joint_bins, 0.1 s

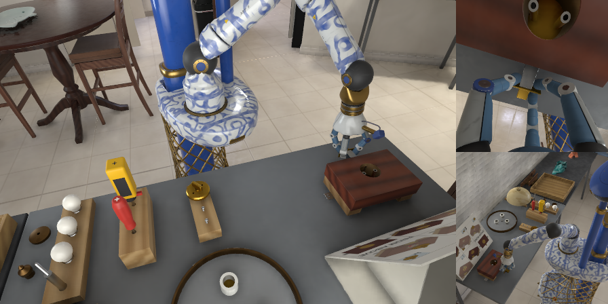R joints -70 46 -47 102 47 45 116, 469 287 58, 11 5 -99, -43 -90 -9, 21, tips 0 -28 146, 8 7 143, -14 10 144. Torso joints 516. Base. Camera 868 -291 649, -67 30 -68, 46 89 -5

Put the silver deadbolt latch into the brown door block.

127 126 126 127 126 130 130 48 128 126 128 133 130 129 123 131 129 128 128 128 128
